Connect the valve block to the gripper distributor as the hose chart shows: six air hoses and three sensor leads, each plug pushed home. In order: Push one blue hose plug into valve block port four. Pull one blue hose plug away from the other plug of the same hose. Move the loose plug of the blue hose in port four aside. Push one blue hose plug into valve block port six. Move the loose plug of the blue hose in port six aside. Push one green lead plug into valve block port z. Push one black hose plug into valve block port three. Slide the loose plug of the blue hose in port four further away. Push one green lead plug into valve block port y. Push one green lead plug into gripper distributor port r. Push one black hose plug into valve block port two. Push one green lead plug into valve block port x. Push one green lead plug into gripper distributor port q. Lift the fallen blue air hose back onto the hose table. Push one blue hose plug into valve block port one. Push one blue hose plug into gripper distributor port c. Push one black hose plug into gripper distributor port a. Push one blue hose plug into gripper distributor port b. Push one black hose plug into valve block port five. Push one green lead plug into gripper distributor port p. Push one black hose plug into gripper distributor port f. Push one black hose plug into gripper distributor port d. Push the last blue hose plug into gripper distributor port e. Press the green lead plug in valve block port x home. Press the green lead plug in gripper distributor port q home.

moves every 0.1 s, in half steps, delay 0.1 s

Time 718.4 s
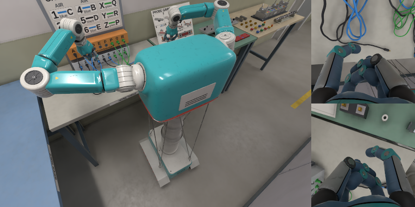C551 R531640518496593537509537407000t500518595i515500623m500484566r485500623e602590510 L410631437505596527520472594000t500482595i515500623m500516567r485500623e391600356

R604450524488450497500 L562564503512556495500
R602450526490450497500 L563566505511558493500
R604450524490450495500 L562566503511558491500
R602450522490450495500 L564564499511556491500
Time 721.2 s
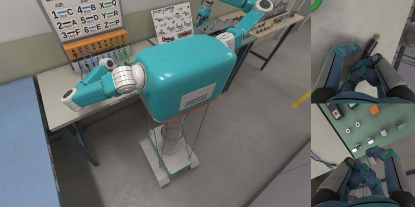C551 R578620528485598514571521433000t500518595i515500623m500484567r485500623e648581483 L453685444550586509585450515000t500482595i514500623m500516566r485500623e399645373

Li503500501r500500501
Li504500502r500500502
Li506500503
Li506500503r500500502
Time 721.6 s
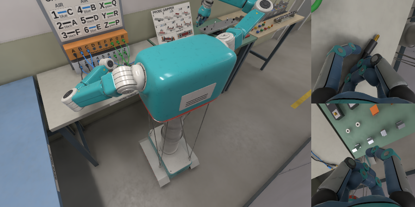C551 R578620528485598514571521433000t500518595i515500623m500484567r485500623e648581483 L453685444550586509585450515000t500482595i514500622m500516567r486500623e399645373

Li489500496r511500496
Lr512500495
Lr509500496
Li498500500r503500499
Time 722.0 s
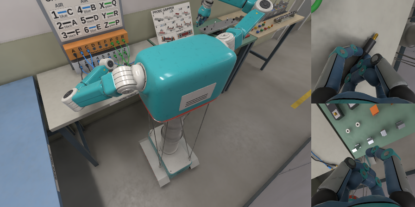C551 R578620528485598514571521433000t500518595i515500623m500484567r485500623e648581483 L454685444550586509585450515000t500482595i509500621m500516567r492500621e400645373

Li499499501r503499500
Li500499501r503499500
Li501499502r502499500
Li502499501r501499500
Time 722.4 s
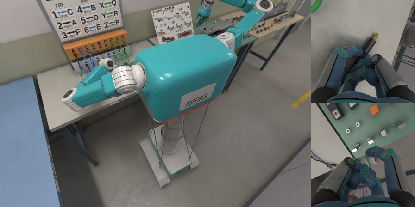C551 R578620528485598514571521433000t500518595i515500623m500484566r485500623e648581483 L453685444550586509585450515000t500482595i510500622m500516567r492500622e400645373

Li503499502r500499500
Li504498502r500498501
Li504499502r500498501
Li505499503r499498501
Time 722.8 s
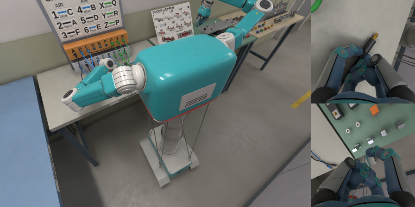C551 R578620528485598514571521433000t500518595i515500623m500484567r485500623e648581483 L454685444550586509585450515000t500482595i510500622m500516567r492500622e400645373

Li506498503r498498502
Li486500491r514500491
hold
hold
